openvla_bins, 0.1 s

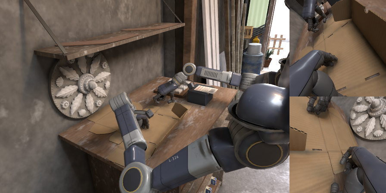R 102 42 1151, -12 82 57, -96 4 -26, 30, tips 16 16 107, 16 78 107, 6 44 74, -10 41 66, -21 39 60. L -16 164 933, 4 89 45, -42 42 -80, 95, tips 16 8 124, 21 -106 124, 2 -99 125, -13 -107 122, -28 -104 102. Base. Camera 559, -6 -90 -42

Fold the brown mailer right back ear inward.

128 128 128 128 128 128 82 128 128 128 128 128 128 128 128 128 128 128 128 128 128 128 128 128 128 128 128 128 255 128 129 127 128 128 128 128 127 128 128 128 128 128 128 128 128 128 128
